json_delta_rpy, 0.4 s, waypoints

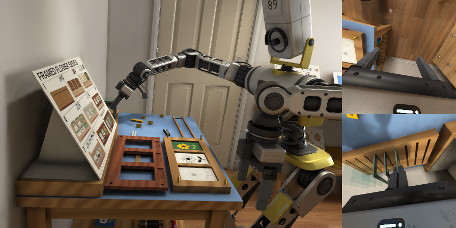R 620 -381 84, 56 -11 -82, 19 98 0, 2. L 417 351 102, 0 -1 -100, 25 97 -1, 98. Base. Camera 783 739 403, -36 -89 -28, -93 34 10

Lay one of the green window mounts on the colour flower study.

{"right": {"position": {"x": -23.5, "y": 4.3, "z": 32.2}, "rotation": {"roll": 0.0, "pitch": -0.1, "yaw": 0.0}, "grip": 0.00}, "left": {"position": {"x": 20.5, "y": -82.9, "z": 12.1}, "rotation": {"roll": -7.7, "pitch": 1.1, "yaw": 2.0}}, "base": {"forward": 0.1, "left": 0.0, "turn_left": 0.0}}
